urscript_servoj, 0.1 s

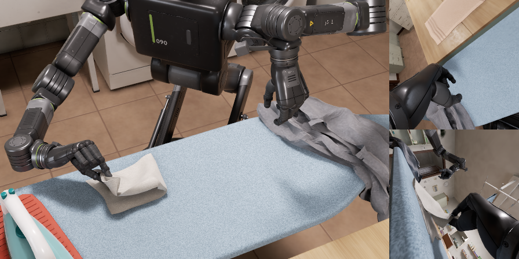R joints 69 12 -39 50 137 -72 -116, 622 37 942, 27 89 -37, -46 45 76, 0, tips 15 38 125, 17 52 126, 7 45 62, -10 43 56, -22 42 51. L joints -11 116 48 107 104 -102 79, 400 369 1066, -24 -25 -94, -65 -68 34, 19, tips 15 -23 125, 15 -71 125, 7 -43 74, -10 -40 66, -22 -39 60. Torso joints 187. Camera 1345 516 1893, -68 -25 -69, -35 94 2
servoj([1.2073, 0.2107, -0.6893, 0.8786, 2.3904, -1.2592, -2.0274]) # right
rq_move(255) # right
set_thumb([0.015, 0.038, 0.125]) # right
set_index([0.017, 0.052, 0.126]) # right
set_middle([0.007, 0.045, 0.062]) # right
set_ring([-0.010, 0.043, 0.056]) # right
set_little([-0.022, 0.042, 0.051]) # right
servoj([-0.1988, 2.0206, 0.8323, 1.8691, 1.8157, -1.7782, 1.3725]) # left
rq_move(206) # left
set_thumb([0.015, -0.023, 0.125]) # left
set_index([0.015, -0.071, 0.125]) # left
set_middle([0.007, -0.043, 0.074]) # left
set_ring([-0.010, -0.040, 0.066]) # left
set_little([-0.022, -0.039, 0.060]) # left
set_torso([0.187])

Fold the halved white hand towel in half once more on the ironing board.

servoj([1.2131, 0.1889, -0.6695, 0.7704, 2.4060, -1.3237, -2.0731]) # right
set_thumb([0.017, 0.055, 0.118]) # right
set_index([0.020, 0.036, 0.119]) # right
set_little([-0.021, 0.041, 0.052]) # right
set_thumb([0.015, -0.023, 0.124]) # left
set_little([-0.021, -0.039, 0.059]) # left
